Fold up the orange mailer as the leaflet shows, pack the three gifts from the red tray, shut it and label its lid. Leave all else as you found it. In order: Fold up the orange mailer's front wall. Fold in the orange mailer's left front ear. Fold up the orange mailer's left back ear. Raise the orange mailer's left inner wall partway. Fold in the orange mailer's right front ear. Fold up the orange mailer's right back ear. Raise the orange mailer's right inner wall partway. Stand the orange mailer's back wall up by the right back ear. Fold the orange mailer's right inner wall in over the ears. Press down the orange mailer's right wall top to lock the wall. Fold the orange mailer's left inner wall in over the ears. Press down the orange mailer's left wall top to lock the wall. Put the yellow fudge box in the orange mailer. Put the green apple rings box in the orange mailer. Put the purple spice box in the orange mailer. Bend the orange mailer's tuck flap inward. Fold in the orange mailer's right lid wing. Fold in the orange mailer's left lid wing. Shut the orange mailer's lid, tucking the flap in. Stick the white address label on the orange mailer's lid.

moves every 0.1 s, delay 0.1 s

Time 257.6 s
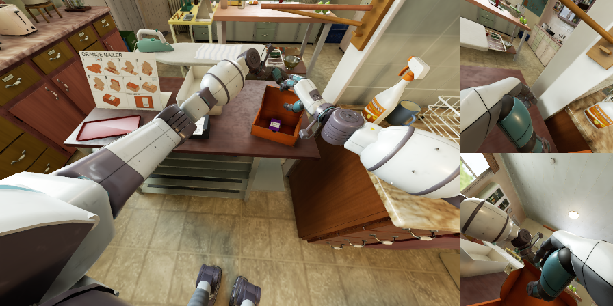C555 R562596384475563573479423560047t521524653i530592655m506592654e655576243 L576613427572552455462476411089t522496653i530388654m506387654e457594338 E518555

Re499497503
hold
hold
hold
hold
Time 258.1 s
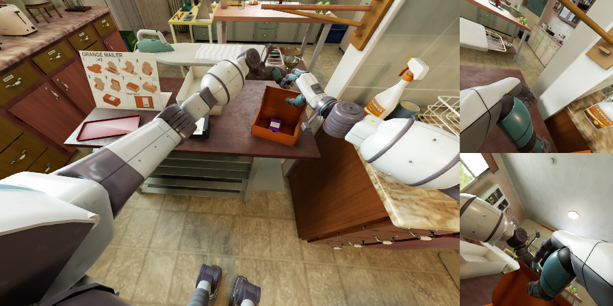C555 R564594389475563573479422560047t521524653i530592655m506592654e655575246 L576613427572552455462476411089t522496653i530388654m506387654e457594338 E518555

R500501501
R500501501 L500499500
L500499499
hold
hold
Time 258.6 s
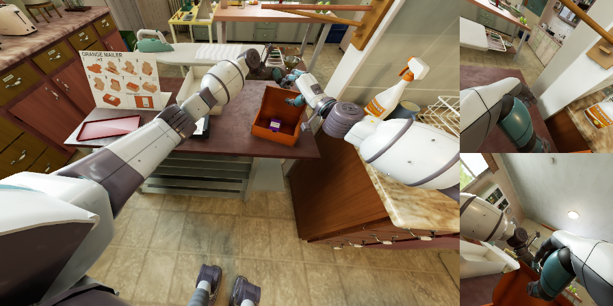C555 R564595389475563573479422560047t521524653i530592655m506592654e655575246 L576613427572552455462476411089t522496653i530388654m506387654e457594338 E518555

hold
R501508500 L498500499500499500500
R501515499500499500500 L496501496500498500500
R499519494 L495503493498498501500
R496517490 L495505491496499501500
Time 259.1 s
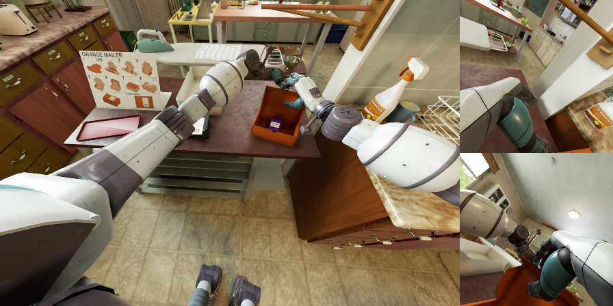C555 R564599389474563573479422559047t521524653i530592655m506592654e654578245 L575614426573552456463475410089t522496653i530388654m506387654e455596338 E518555

R494516486e499514489 L495505489494500501500
R494517483e500513488 L495507488492500502500
R494517483e499513488 L495508488492500502500
R493517484e498514488 L494511487491500502500t499501500
R493517485500499501500e498514488 L494512487491500502500t499502500
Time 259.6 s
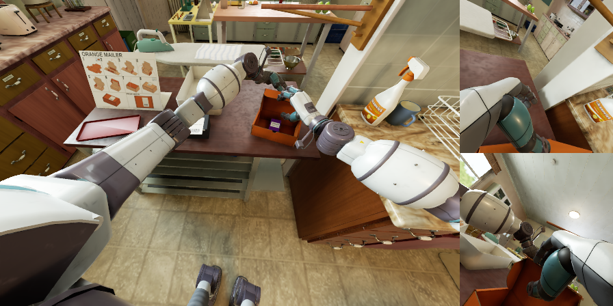C555 R561608380474563573479422559047t521524653i530592655m506592654e653585239 L573617420572548450465463414088t522496653i530388654m506387654e451598337 E518555

R493520484e498514488 L494514486490500503500
R493520485500500500500 L495514486490499503500t498502500
R494519486 L495514487490499503500t497502500
R494520487m500498500 L495517487490500503500
R495521488 L495520488489500503500
